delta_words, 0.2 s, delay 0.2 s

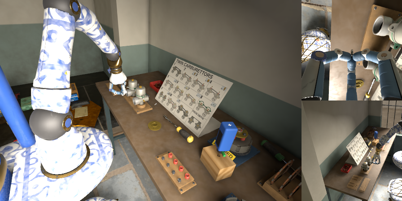R -167 466 834, 5 99 15, 98 -8 16, 2, tips 0 -10 132, 9 6 132, -5 3 131. Base. Camera 1410, 1 52 85, 100 -2 0

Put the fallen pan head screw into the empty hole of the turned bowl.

R right 3 up 24 away 10 tipaway 12 ccw 22 tipright 10 close 2t500503498i495497496m502499499 B500500500
